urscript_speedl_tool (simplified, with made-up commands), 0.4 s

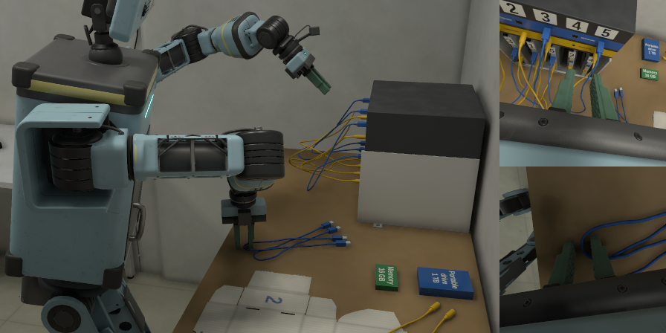R -26 770 1314, 0 100 0, 100 0 9, 22. L 201 422 1555, 69 71 -17, -24 0 -97, 22. Base. Camera 1632, -1 39 92, 100 2 0

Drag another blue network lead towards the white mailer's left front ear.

right: speedl(in_tool([0.000, 0.000, -0.001, 0.00, 0.00, 0.00]), a=5)
right: rq_move(255)
left: speedl(in_tool([0.000, 0.000, 0.000, 0.00, 0.00, 0.00]), a=5)
left: rq_move(205)
set_base([0.000, 0.000, 0.000])
